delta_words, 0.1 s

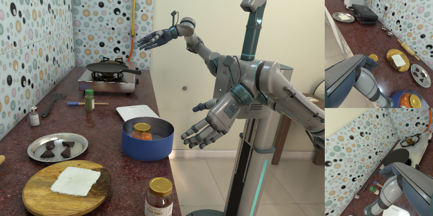R -71 156 1240, -68 36 -64, -59 24 77, 93, tips 15 -10 122, 21 103 119, 4 105 123, -13 105 119, -28 101 98. L 101 285 611, -63 60 50, 31 -39 87, 93, tips 15 10 122, 21 -103 119, 4 -105 123, -13 -106 119, -28 -102 98. Camera 501, 3 37 93, 100 -7 0

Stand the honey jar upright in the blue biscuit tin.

R right 0 L left 14 down 10 near 24 tipnear 7 ccw 2 tipright 5
